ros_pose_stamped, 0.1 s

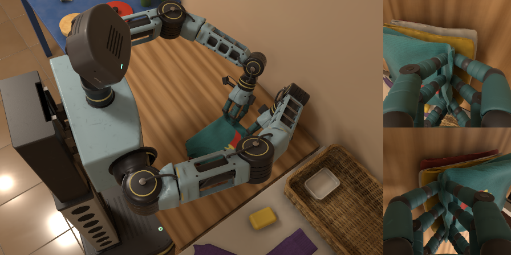R 501 -103 92, -44 2 -90, -87 -26 42, 2, tips 19 -14 129, 19 4 131, -19 8 133, -19 -10 132. L 470 -5 92, -36 -25 -90, 87 26 -42, 1, tips 19 14 129, 19 -4 131, -19 -8 132, -19 10 132. Base. Camera 23 -505 1128, 25 43 -87, 91 -41 6
right_pose: {position: {x: 0.5006, y: -0.1030, z: 0.0924}, orientation: {x: 0.772, y: -0.594, z: -0.184, w: 0.130}}
right_gripper: {position: 0.0019}
right_thumb: {thumb_x: 0.0186, thumb_y: -0.0145, thumb_z: 0.1293}
right_index: {index_x: 0.0186, index_y: 0.0036, index_z: 0.1309}
right_middle: {middle_x: -0.0186, middle_y: 0.0076, middle_z: 0.1325}
right_ring: {ring_x: -0.0186, ring_y: -0.0102, ring_z: 0.1318}
left_pose: {position: {x: 0.4699, y: -0.0046, z: 0.0921}, orientation: {x: -0.571, y: -0.790, z: 0.212, w: 0.074}}
left_gripper: {position: 0.0014}
left_thumb: {thumb_x: 0.0185, thumb_y: 0.0138, thumb_z: 0.1291}
left_index: {index_x: 0.0186, index_y: -0.0039, index_z: 0.1309}
left_middle: {middle_x: -0.0186, middle_y: -0.0080, middle_z: 0.1320}
left_ring: {ring_x: -0.0186, ring_y: 0.0100, ring_z: 0.1322}
base: {forward: 0.0000, left: 0.0000, turn_left: 0.000}

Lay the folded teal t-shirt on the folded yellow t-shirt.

right_pose: {position: {x: 0.5122, y: -0.0999, z: 0.0819}, orientation: {x: 0.770, y: -0.594, z: -0.186, w: 0.137}}
right_gripper: {position: 0.0000}
right_thumb: {thumb_x: 0.0185, thumb_y: 0.0109, thumb_z: 0.1158}
right_index: {index_x: 0.0186, index_y: -0.0325, index_z: 0.1008}
right_middle: {middle_x: -0.0186, middle_y: -0.0335, middle_z: 0.0994}
right_ring: {ring_x: -0.0186, ring_y: 0.0309, ring_z: 0.1006}
left_pose: {position: {x: 0.4803, y: -0.0009, z: 0.0810}, orientation: {x: -0.569, y: -0.788, z: 0.220, w: 0.077}}
left_gripper: {position: 0.0000}
left_thumb: {thumb_x: 0.0190, thumb_y: -0.0102, thumb_z: 0.1161}
left_index: {index_x: 0.0186, index_y: 0.0327, index_z: 0.1003}
left_middle: {middle_x: -0.0186, middle_y: 0.0324, middle_z: 0.1000}
left_ring: {ring_x: -0.0186, ring_y: -0.0324, ring_z: 0.0993}
base: {forward: -0.0001, left: 0.0001, turn_left: 0.000}
